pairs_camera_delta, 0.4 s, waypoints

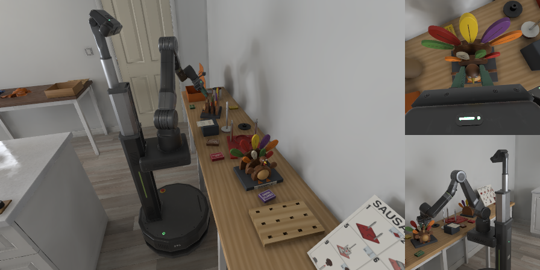R 31 -327 1591, 59 72 35, -17 54 -82, 32. Base. Camera 744, -5 -84 -53

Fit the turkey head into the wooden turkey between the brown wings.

position x=+2 y=+3 z=+2 rotation rx=-0.4 ry=+0.6 rz=+0.6 grip=-32 | base forward=+0 left=+0 turn_left=+0.0
